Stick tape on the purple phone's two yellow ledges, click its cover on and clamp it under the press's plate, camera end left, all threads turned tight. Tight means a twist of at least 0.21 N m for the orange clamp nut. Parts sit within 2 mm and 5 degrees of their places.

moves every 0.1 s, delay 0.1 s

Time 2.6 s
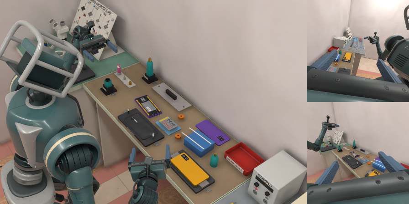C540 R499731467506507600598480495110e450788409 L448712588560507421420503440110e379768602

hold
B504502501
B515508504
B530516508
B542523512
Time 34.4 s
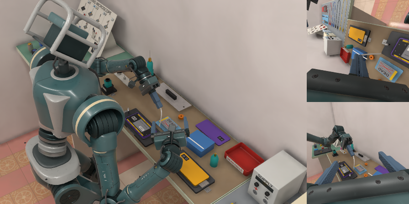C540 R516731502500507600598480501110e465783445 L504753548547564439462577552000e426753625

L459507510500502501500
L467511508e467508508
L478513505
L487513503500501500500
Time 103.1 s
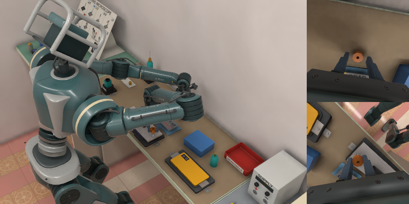C540 R501785542500600500400500500027e533698482 L536798580500600500552500414047e462734591

R500509500
R500509500 L500500500500500499494
R500510500
R500507500 L500500501500500500494
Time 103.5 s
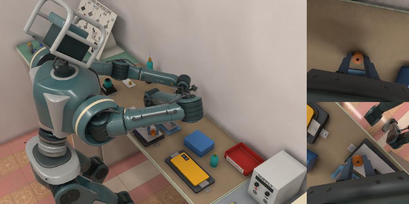C540 R501790542500600500400500500027e533700483 L536799580501600500552500414035e462734592

hold
R499502500 L500499500500500500494
L500500500
hold
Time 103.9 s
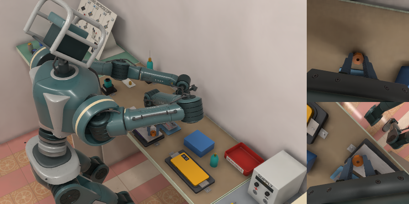C540 R501790542500600500400500500027e533700483 L536798580500600500552500414027e462734592

hold
L500489500500500500494
L499477500500499500500
L490471501500494500500
L477473502500488501500
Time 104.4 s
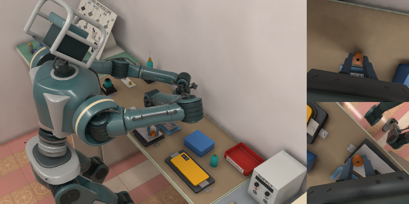C540 R501790542500600500400500500027e533700483 L536792580501600500553500415027e461732597

L465479504500482501500
L457486505499478500500
L452490505499476500500
L451491505499474501500
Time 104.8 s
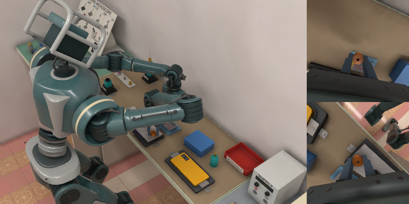C540 R501790542500600500400500500027e533700483 L520784582501600500574499432027e450736615

L450491504500474501500e469508530
L450491505500474501500e468500531
L450491505500474501500e469491531
L450492505499474501500e468491528
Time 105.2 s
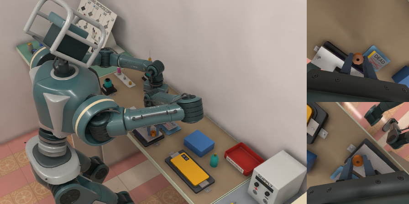C540 R501790542500600500400500500027e533700483 L500780584501600501593499464027e436737628

L451492504499475501500e468487526
L454492504499476501500e470489521
L460493504499479501500
L467495503500482501500
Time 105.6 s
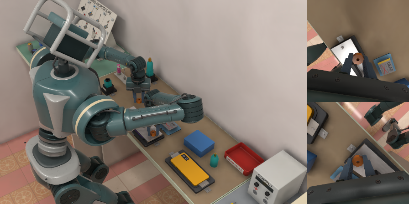C540 R501790542500600500400500500027e533700483 L480776586501600500600499499027e423733637

L475496502500486501500
L483497502500491501500
L491498501
L497499500500498500500
